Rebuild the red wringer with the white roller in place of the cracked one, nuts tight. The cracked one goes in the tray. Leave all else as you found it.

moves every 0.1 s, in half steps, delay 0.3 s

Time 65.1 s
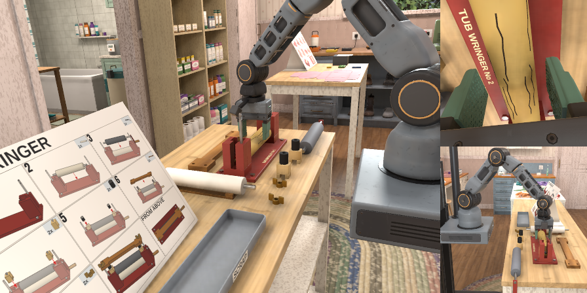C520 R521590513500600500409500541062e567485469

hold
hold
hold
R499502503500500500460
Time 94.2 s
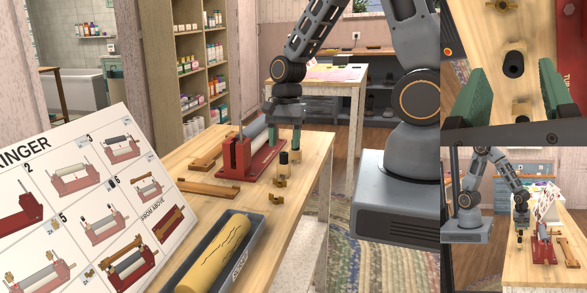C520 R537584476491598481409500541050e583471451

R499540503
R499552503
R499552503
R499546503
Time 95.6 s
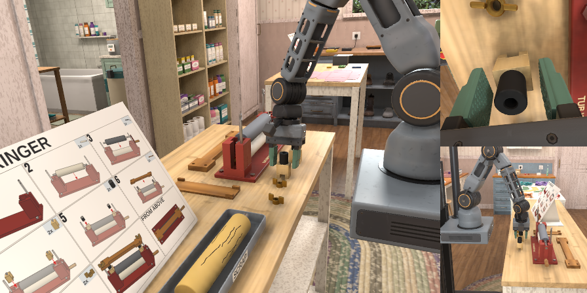C520 R537598476491598481409500541050e574477459

R499504503
hold
hold
R498488501
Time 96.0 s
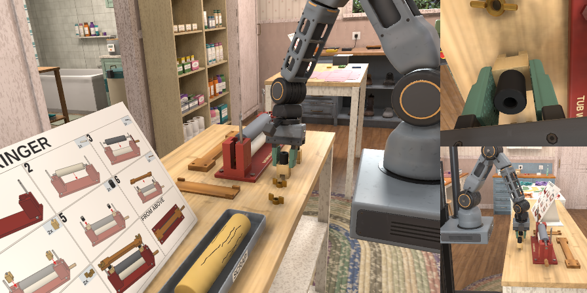C520 R537598476491598481408500540033e574477459

R498462501
R491434504
R475412509
R464402512
R462400512
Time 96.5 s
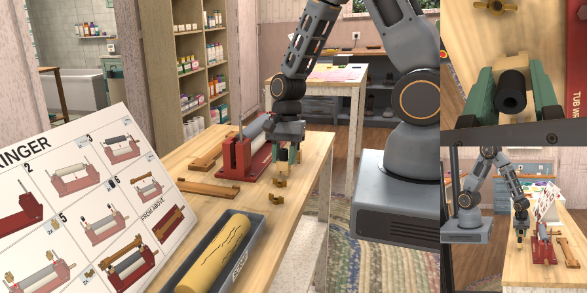C520 R537594476491598481409500540033e577475457

R460400513
R459398511
R459398511498502501500
R459400511
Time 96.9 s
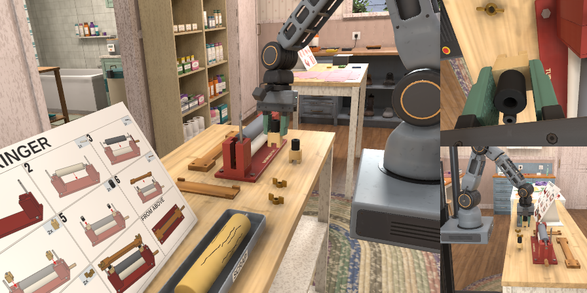C520 R531573478491598482408500540033e586470448

R446416515
R420444522
R420496522
R447554514
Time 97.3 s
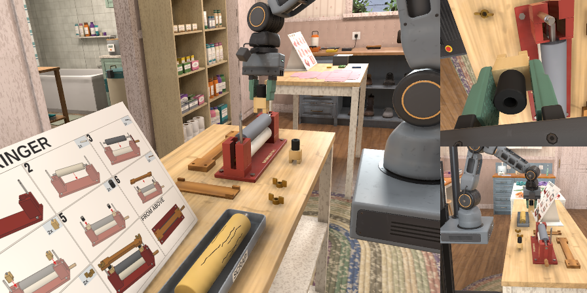C520 R523550479491598481409499541033e590468444

R477592508
R493608503
R497602503500500500500
R499580503
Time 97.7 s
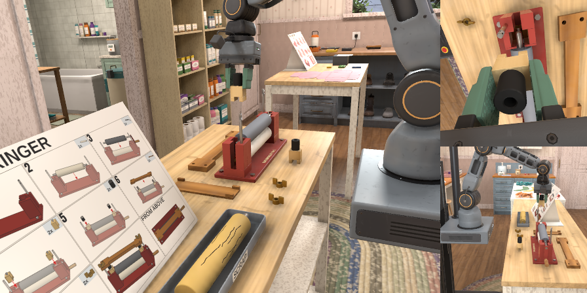C520 R509547483492598481409500541033e580472449

R501552502
R501524502
hold
hold
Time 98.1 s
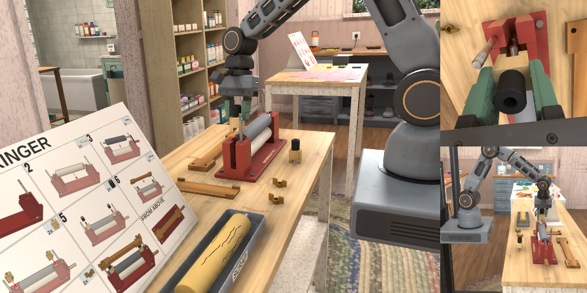C520 R508567483491598481409500541033e573476454

R499504503
R499506503
R499508503
R499512503
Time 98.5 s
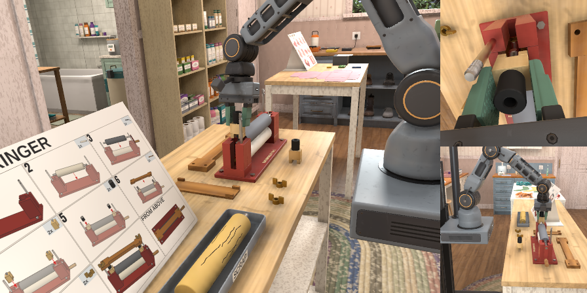C520 R508570483491598481409500541033e572476455

R499514503
R499514503
R499512503
R499512503
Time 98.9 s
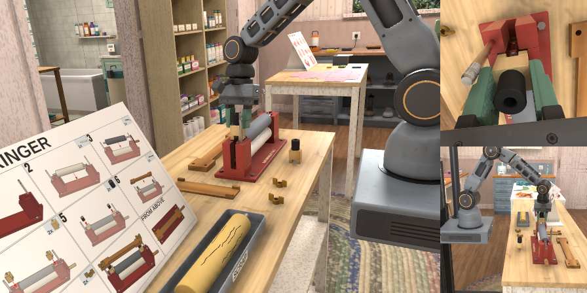C520 R508571483491598481409500541033e572477455

R499512503
R499514503
R499514503
R499514503
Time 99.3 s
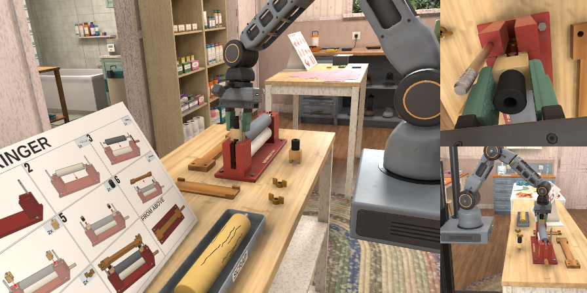C520 R508574483491598481409500541033e571477456

R501510502
R501506502
hold
hold
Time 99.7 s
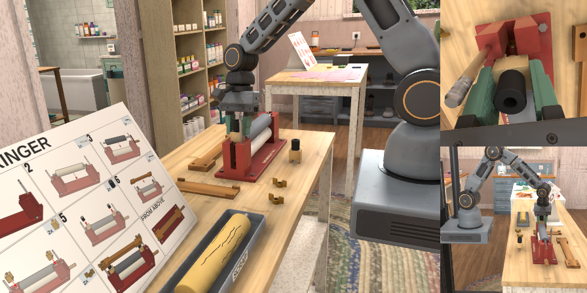C520 R508576483491598481409500541033e570478456

R499504503500500500518
hold
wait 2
R499504503
hold
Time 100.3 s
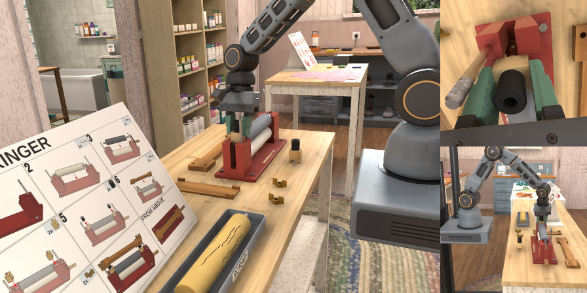C520 R508576483491598481409499541037e570478456

R499488503
R499462503
R499434503
R497410503
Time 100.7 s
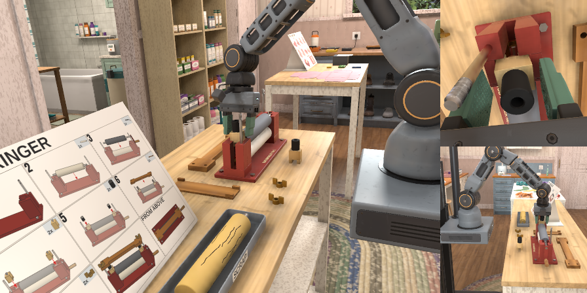C520 R508576483491598481409500541051e570478456

R518430512505498496500
R554484524514498492500
R581530534520500491500
R589550539522500490500
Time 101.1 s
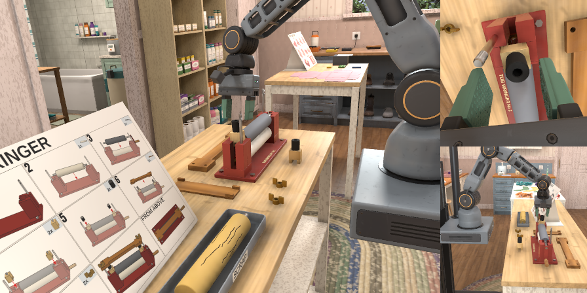C520 R508562483491598481409499541051e575475453

R591556539523500488500
R594558540525500487500
R594558540526500489500
R591556539526498489500
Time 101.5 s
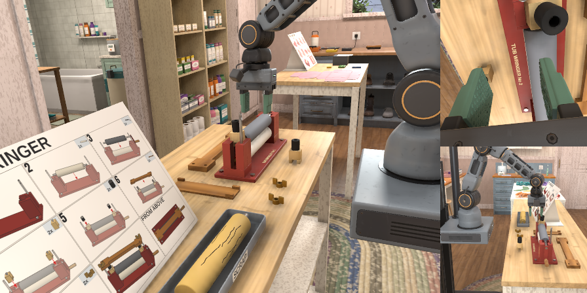C520 R523564489497600495409499541051e583471450

R572556530520498491500
R540556517511500495500
R517546508
R506524504501500497500
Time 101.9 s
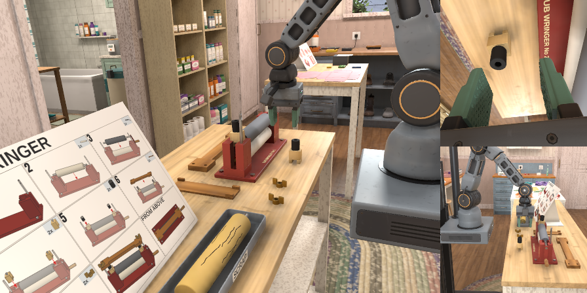C520 R544576498506599514408500540051e587470450

hold
hold
hold
hold
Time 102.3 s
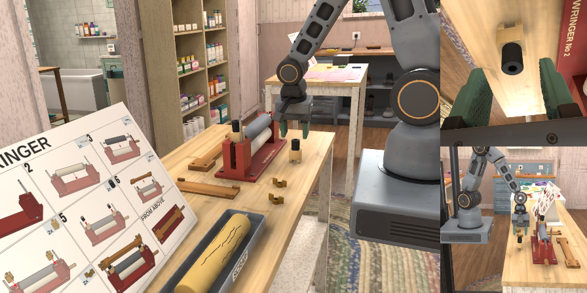C520 R550584500508598518408500540051e584472453

R499522503
R499540503
R499552503
R499554503
R499546503
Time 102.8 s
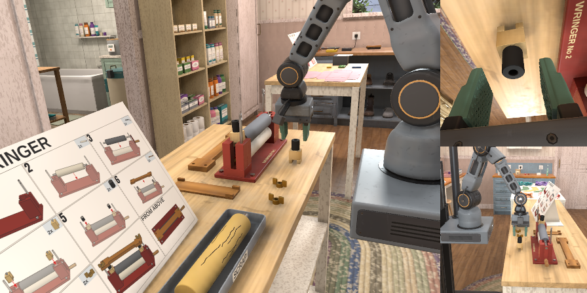C520 R550587500508598519408500540051e583472454

R499534503
R501518502
hold
hold
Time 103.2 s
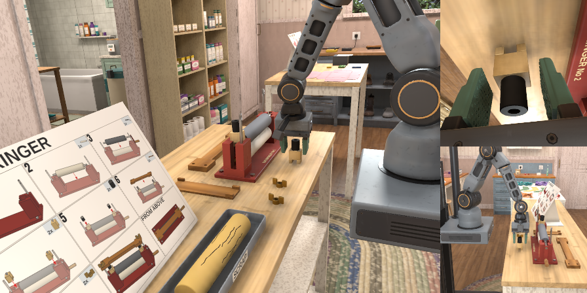C520 R549597500509598519408500540051e577476460

hold
R498504501500500500460
R498504501500500500460
R499504503500500500460
R499502503500500500460
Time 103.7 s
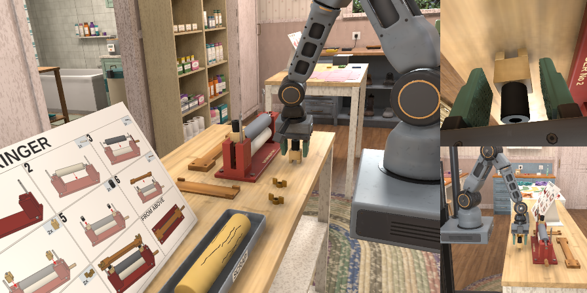C520 R550598500508598519408500540051e576477462

R499502503500500500463
hold
R499500503
R499476503
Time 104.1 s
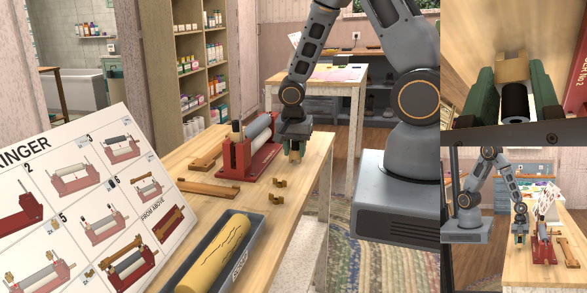C520 R550598500508598519408500540033e576477461

R497450508
R490436531
R479430557
R474428570
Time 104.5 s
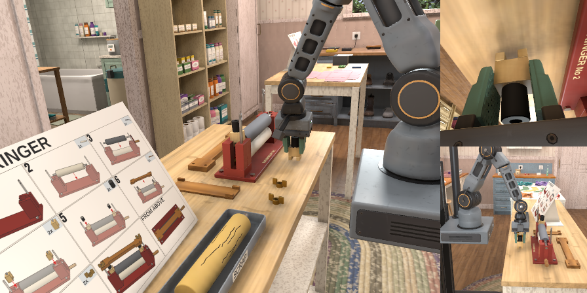C520 R549594500508598519408500540033e577476460

R473426573
R473426573
R473428573
R473428573
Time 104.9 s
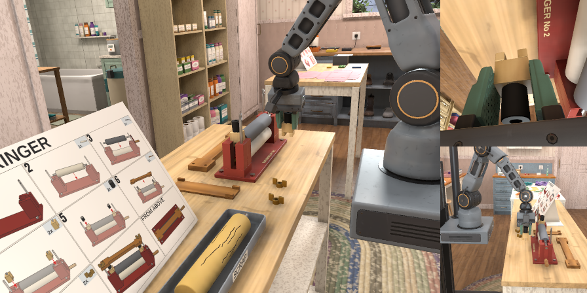C520 R545578512508598519408500540033e583473457

R473430573
R471428574
R471436569502502499500
R479476557
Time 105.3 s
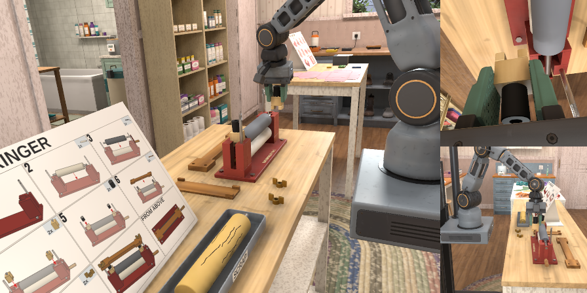C520 R540561527508598518408500540033e583474459

R485522541
R493566523
R497590508
R498586501
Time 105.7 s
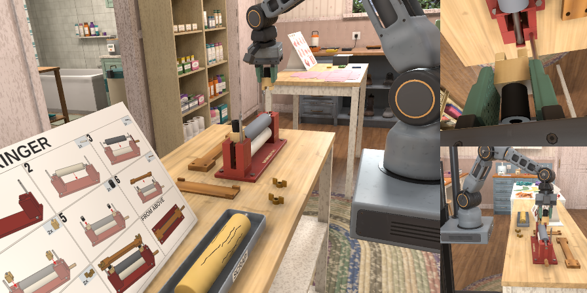C520 R535551540509598519409500541033e580478466

R498564501
R500534500
R501512502
hold
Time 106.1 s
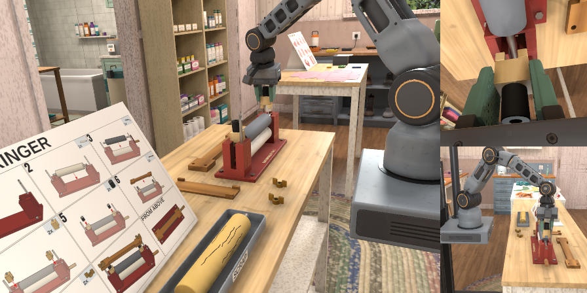C520 R534567541509598519409500541033e576482472

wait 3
R499504503
R498506501
R498510501
R498512501
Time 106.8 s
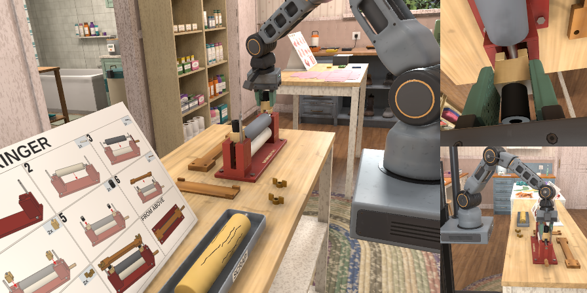C520 R534570541509598519409500541033e575483473

R499514503498500501500
R499514503
R499514503
R499514503
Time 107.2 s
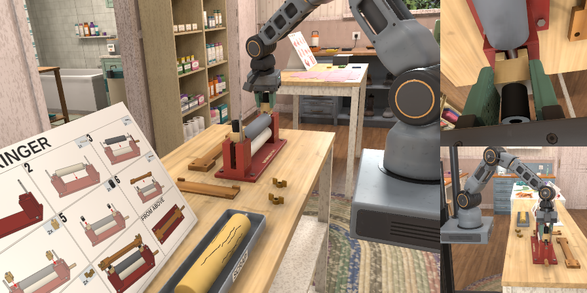C520 R534571541509598519409500541033e575483473

R499514503
R499514503
R499514503
R499514503
